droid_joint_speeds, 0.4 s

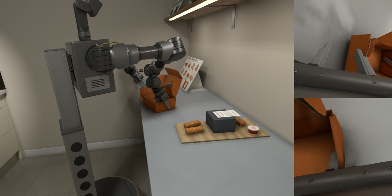R joints 93 6 -123 114 -69 -36 23, 498 -104 31, 47 -4 -88, -8 -100 0, 8. L joints 90 60 -115 120 -27 -18 -40, 520 254 92, 46 -44 -77, -7 -88 47, 58. Torso joints 785. Base. Camera -139 -1092 490, 42 85 -31, 88 -46 -8

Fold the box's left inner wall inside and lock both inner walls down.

[0.01, 0.00, 0.00, 0.00, -0.01, 0.02, 0.00, 1.00, -0.01, 0.01, 0.00, 0.00, 0.01, 0.00, -0.02, 0.47, 0.000, 0.000, 0.000, 0.000]
